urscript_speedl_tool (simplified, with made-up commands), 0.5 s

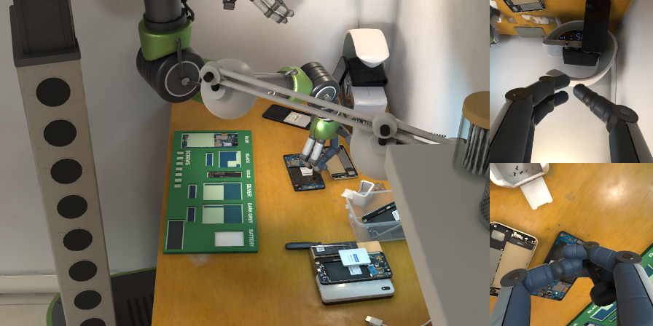R 172 1005 1372, -13 99 -11, -71 -17 -69, 0, tips 0 4 125, 12 -1 128, -12 4 128. L 99 752 1655, 77 64 -8, 8 4 100, 4, tips 0 11 146, 12 -10 147, -12 -10 147. Base. Camera 1054, 0 58 81, 100 0 0

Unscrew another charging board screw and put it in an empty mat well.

right: speedl(in_tool([0.000, 0.001, 0.001, 0.00, 0.00, 0.00]), a=5)
right: rq_move(255)
right: set_thumb([0.000, 0.000, 0.000])
right: set_index([0.000, 0.000, 0.000])
right: set_middle([0.000, 0.000, 0.000])
left: speedl(in_tool([0.000, 0.000, 0.000, 0.00, 0.00, 0.00]), a=5)
left: rq_move(246)
left: set_thumb([0.000, 0.000, 0.000])
left: set_index([0.000, 0.000, 0.000])
left: set_middle([0.000, 0.000, 0.000])
set_base([0.000, 0.000, 0.000])
